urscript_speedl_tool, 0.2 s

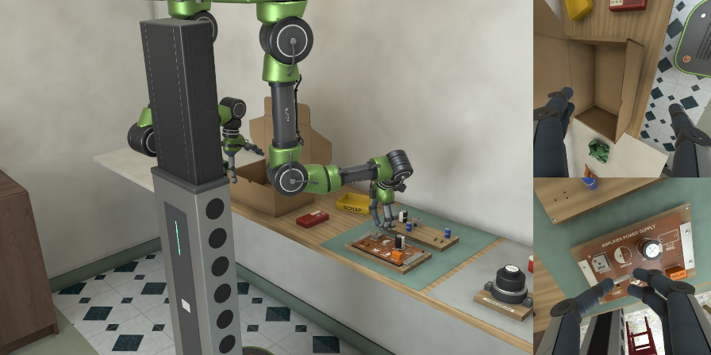R 333 806 1602, 1 100 0, 44 -1 -90, 21, tips 0 -20 145, 12 23 147, -12 14 144. L -107 698 1920, 36 87 34, -64 50 -59, 126, tips 0 75 145, 12 -74 147, -12 -74 147. Base. Camera 1721, -2 36 93, 100 5 0

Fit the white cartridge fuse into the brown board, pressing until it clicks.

speedl(in_tool([-0.123, -0.055, 0.106, 0.00, 0.00, 0.00]), a=5) # right
rq_move(243) # right
set_thumb([0.000, 0.000, 0.000]) # right
set_index([0.000, 0.000, 0.000]) # right
set_middle([0.000, 0.000, 0.000]) # right
speedl(in_tool([-0.002, 0.002, -0.001, 0.00, 0.00, 0.00]), a=5) # left
rq_move(0) # left
set_thumb([0.000, 0.000, 0.000]) # left
set_index([0.000, 0.000, 0.000]) # left
set_middle([0.000, 0.000, 0.000]) # left
set_base([0.000, 0.000, 0.00])
